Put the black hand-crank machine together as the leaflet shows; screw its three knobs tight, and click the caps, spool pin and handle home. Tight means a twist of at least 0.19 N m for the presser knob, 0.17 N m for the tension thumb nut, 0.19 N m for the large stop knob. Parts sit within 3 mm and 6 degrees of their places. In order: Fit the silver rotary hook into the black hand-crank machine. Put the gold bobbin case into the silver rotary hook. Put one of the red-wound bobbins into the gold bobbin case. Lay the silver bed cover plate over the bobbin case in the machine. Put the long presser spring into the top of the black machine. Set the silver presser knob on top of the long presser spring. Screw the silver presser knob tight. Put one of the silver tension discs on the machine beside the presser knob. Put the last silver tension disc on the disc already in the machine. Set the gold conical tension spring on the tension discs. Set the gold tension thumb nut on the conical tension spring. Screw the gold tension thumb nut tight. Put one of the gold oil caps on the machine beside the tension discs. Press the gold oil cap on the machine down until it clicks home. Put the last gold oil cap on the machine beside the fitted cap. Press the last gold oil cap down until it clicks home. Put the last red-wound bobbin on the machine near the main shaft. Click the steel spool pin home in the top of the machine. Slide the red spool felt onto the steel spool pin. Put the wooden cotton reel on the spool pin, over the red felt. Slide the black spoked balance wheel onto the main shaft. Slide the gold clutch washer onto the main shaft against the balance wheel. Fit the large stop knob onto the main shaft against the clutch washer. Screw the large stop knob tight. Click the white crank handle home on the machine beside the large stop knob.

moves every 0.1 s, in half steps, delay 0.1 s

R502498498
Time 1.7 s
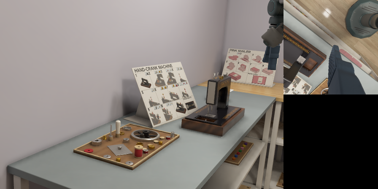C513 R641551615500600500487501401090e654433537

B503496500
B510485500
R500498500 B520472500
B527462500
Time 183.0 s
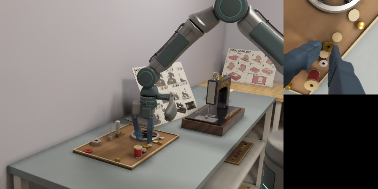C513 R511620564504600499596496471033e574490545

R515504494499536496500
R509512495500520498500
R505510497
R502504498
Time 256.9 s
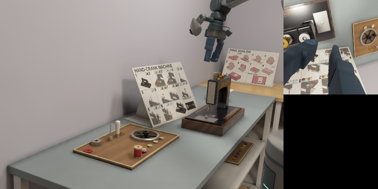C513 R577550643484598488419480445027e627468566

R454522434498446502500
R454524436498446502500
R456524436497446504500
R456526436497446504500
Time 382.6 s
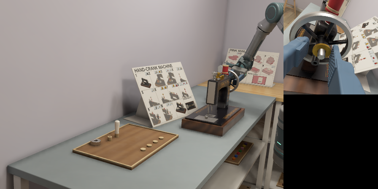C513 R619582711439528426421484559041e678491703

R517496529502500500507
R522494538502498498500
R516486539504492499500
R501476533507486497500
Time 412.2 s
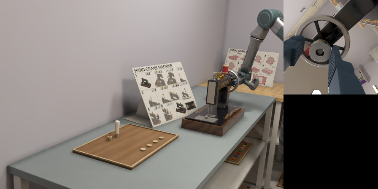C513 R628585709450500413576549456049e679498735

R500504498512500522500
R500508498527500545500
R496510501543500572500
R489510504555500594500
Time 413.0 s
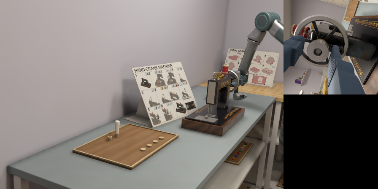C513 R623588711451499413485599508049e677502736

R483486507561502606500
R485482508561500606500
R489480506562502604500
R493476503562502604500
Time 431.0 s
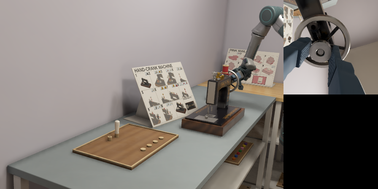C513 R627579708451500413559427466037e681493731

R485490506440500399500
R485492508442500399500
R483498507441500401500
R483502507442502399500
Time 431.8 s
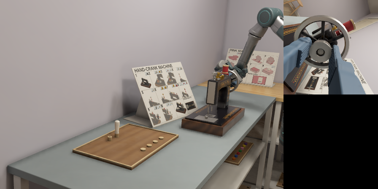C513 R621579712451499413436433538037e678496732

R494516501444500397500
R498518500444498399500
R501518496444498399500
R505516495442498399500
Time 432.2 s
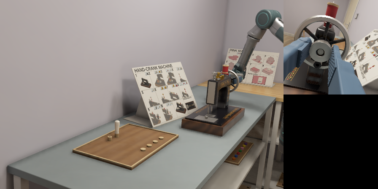C513 R620583712450499413414512550037e677499733

R507516493442498399500
R512512492441498401500
R514510490441498401500
R514506488442498399500
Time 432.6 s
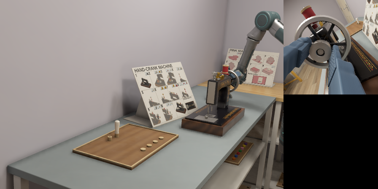C513 R622587711450500413458588524037e676501735

R516502488442498399500
R516500488442498399500
R516494488440498399500
R500498498505500509500
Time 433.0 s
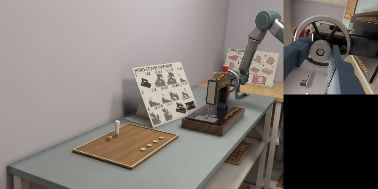C513 R625587709450500413529594483039e677500735

hold
hold
hold
hold
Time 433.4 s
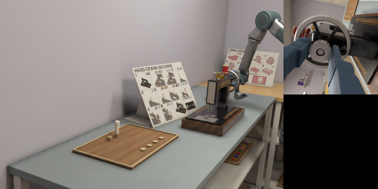C513 R624587710450500413508600495037e677500735

hold
R503498496494500489500
R505496497486500475500
R507496495481500468500
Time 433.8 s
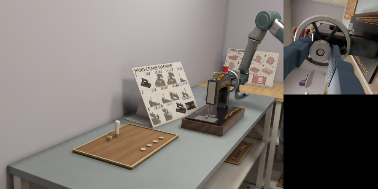C513 R624587709450500413516598491037e677500735

R507496495481500468500
R507494495479500466500
R507494495479500468500
R507494495484500475500
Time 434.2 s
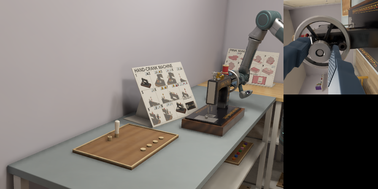C513 R625587709450500414537591479039e678500735

R505494497490500484500
R503494496492500488500
R503494496492500488500
R503494496492500488500
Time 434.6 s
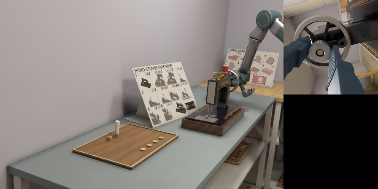C513 R626587709450500414546585474038e678499735

R503494496492500488500
R505494497489500482500
R505492497484500475500
R505492497483500471500
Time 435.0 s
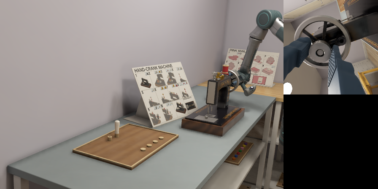C513 R626586708450500414557576467038e679498734

R505492497482500473500
R503492496487500480500
hold
hold
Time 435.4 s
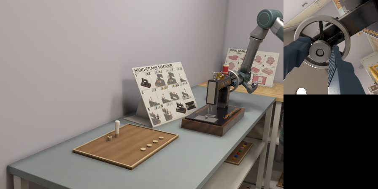C513 R627586708450501413566565462038e679498734

R500496498
hold
hold
hold
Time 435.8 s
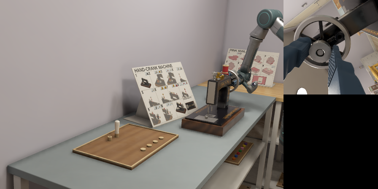C513 R627586708450501413566565462038e679498734

hold
hold
hold
hold
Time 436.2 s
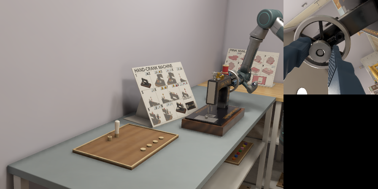C513 R627586708450501413566565462038e679498734

R502498498500500500500
hold
hold
hold
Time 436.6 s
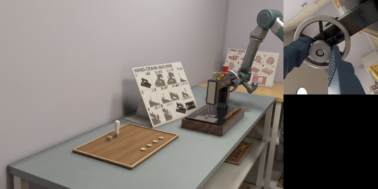C513 R627586708450501413566565462038e679498734

R502498498500500500510
hold
hold
hold
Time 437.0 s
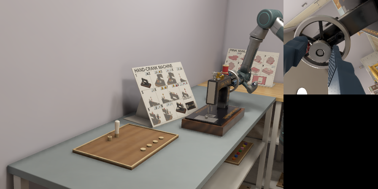C513 R627586708450501413566565462048e679498734

hold
hold
R503498496498500500500
R509498506
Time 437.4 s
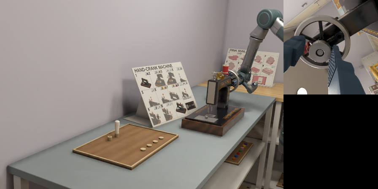C513 R627586708450500413566565462048e679498734

R515498519500500500482
R524496538506496503500
R532496552512490510500
R533494556523482520500
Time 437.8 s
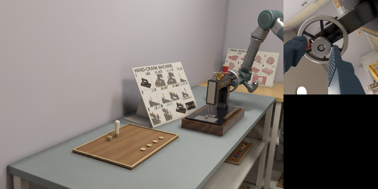C513 R630586714452501412566566465036e681499736

R527492555530476527500
R518488550533472532500
R509482544533472534500
R498478534531470534500
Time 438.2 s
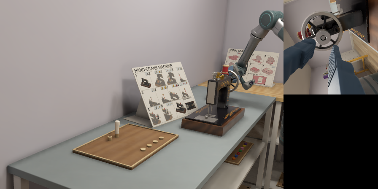C513 R635584727468514406552585495030e683499738

R488476526529470533500
R479476515527468535500
R475478506526468537500
R472480499524468536500
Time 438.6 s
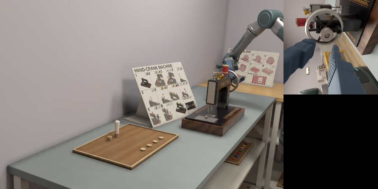C513 R631580731485527405527594523030e679498734

R472482495523468534500
R473484491523466534500
R473486489522466536500
R474488488520464536500
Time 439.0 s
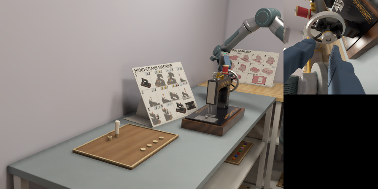C513 R625577730500541409494591541030e673496728

R476488488518464536500
R476490486517464533500
R476490486517462533500
R474492484516462535500
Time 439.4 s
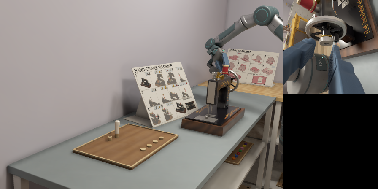C513 R619575728512554416460580545030e669494722

R476494484514462535500
R478494484515460533500
R476494484515458533500
R477494482513458533500
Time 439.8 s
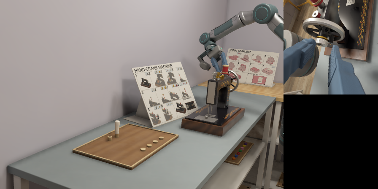C513 R614574725521566428430562536030e665491715

R476496484511458530500
R476496484511458530500
R474496484511458530500
R477496482511458530500
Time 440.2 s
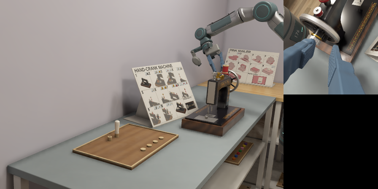C513 R608574722526576441410542515030e663488709

R477498482511456530500
R477498480510454528500
R475496480510454526500
R475498480510456526500
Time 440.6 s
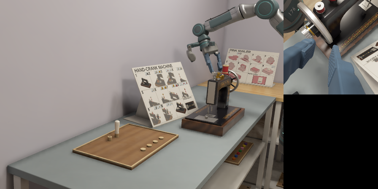C513 R603574718526585455404522485030e662485702

R475498480510454526500
R475500480510454526500
R473500477510454524500
R473498477510454524500
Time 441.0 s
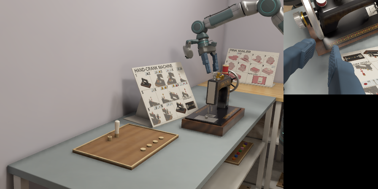C513 R598574715523592468410508458030e662482696

R474500475510452524500
R472500475511452522500
R470502473511452522500
R468502470511452520500
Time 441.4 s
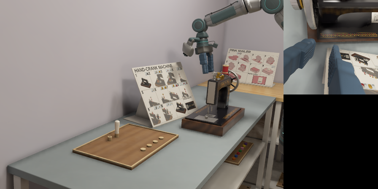C513 R590575709516597484432498426030e663478688

R466502470511452520500
R465504468511452520500
R462506463511452520500
R457506456512458516500
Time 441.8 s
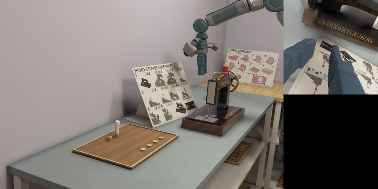C513 R583576703506600495463498407030e664476682

R450510449510466514500
R438516435505480509500
R426522419501492504500
R419526412
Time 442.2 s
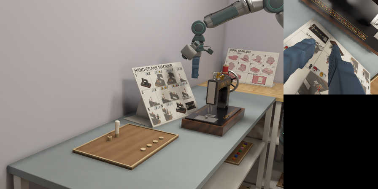C513 R569580690500600500479500402030e657481675

R421524414
R429518429
R439510443
R454504462
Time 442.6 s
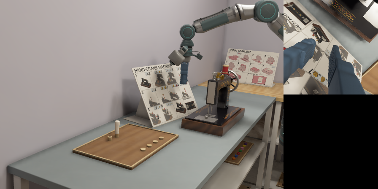C513 R554584674500600501479501402030e645492669

R467500476
R484498489
R494496497
hold
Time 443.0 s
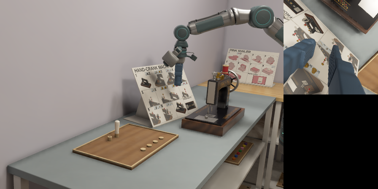C513 R549584670500600500479500402030e642497667

hold
hold
hold
hold
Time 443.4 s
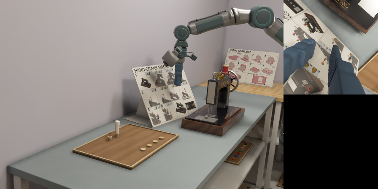C513 R549584671499600500479500402030e642496667

R504498503
hold
hold
R502496500
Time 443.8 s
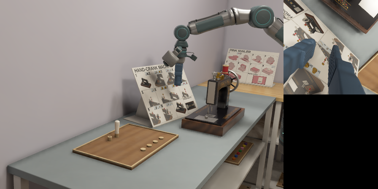C513 R549584671499600500479500402030e642496667

hold
hold
B501501500
B503506500
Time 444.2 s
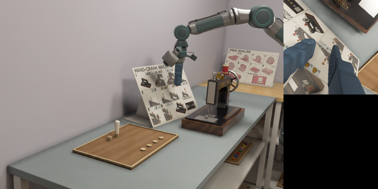C513 R549584671499600500479500402030e642496667

R502498500 B506515500
B510525500
B514533500
B518541500
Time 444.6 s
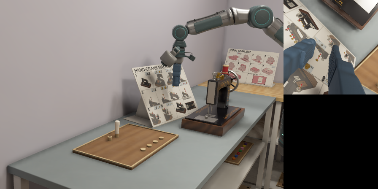C513 R545584664499600500479500402030e639497662

B521548500
B524554500
B526558500
B527562500
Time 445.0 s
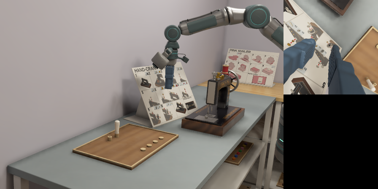C513 R534584645499600500479500402030e628497644

B528564500
B528565500
B528565501
B528564501
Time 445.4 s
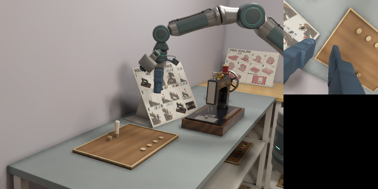C513 R517584616499600500479500402030e610496612

B527561500
B525556500
B522550500
B519544500
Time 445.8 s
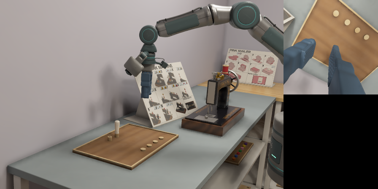C513 R504584593499600500479500402030e597496590

B516537500
B512529500
B509520500
B505511500
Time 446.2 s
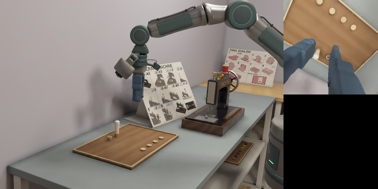C513 R498584581499600500479500402030e591496579

hold
hold
hold
hold
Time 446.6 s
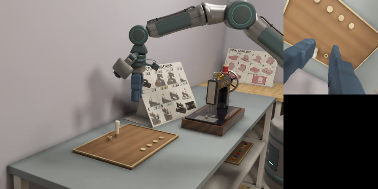C513 R497584580499600500479500402030e590496577

hold
hold
hold
hold
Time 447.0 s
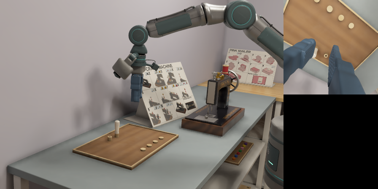C513 R497584580499600500479500402030e590496577

R495508505
R486520514
R473538526
R462548534
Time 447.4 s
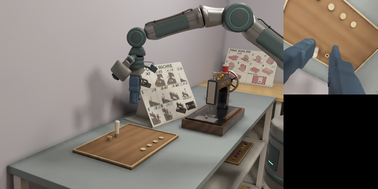C513 R493589583500600500479500402030e586501578

R448552534500500500500
R440550531
R450548522500500500500
R467546513
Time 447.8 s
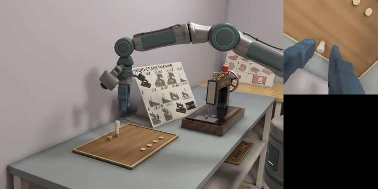C513 R482600589501600500479500402030e576523581

R487534504
R498524500
hold
hold
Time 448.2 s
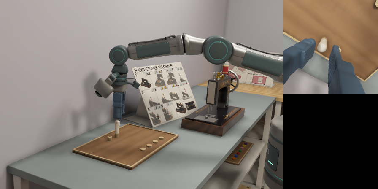C513 R480606590500600500479500402030e574529582

R504498501
hold
hold
hold
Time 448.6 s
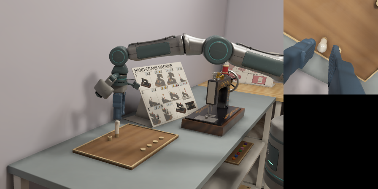C513 R479606590500600500479500402030e574530582

hold
R507496497
hold
hold
